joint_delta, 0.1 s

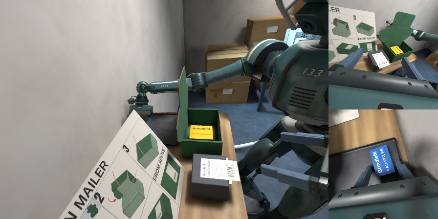R joints 64 27 -38 45 -102 81 -63, 657 -244 822, 24 54 -81, 92 -40 0, 68. L joints 12 35 35 137 -80 90 -14, 354 237 1047, 53 -79 -31, -83 -56 1, 110. Torso joints 303. Base. Camera 609 452 1334, -10 -85 -52, -98 18 -11

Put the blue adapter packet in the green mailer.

R500500500500500500500497
